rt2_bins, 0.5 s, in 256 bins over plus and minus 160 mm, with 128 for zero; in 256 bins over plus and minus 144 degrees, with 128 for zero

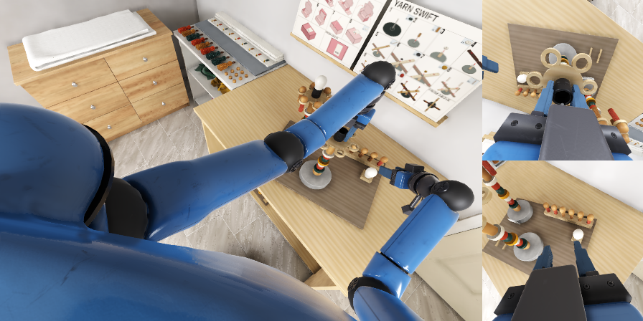R 634 -293 243, 65 26 -71, 37 -93 0, 44. L 652 -88 320, 0 0 -100, 21 98 0, 35. Base. Camera 93 29 874, 48 23 -85, 43 -90 0

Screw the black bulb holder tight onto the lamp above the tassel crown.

0 128 128 128 128 128 128 135 128 128 128 128 128 131 119 128 128 128
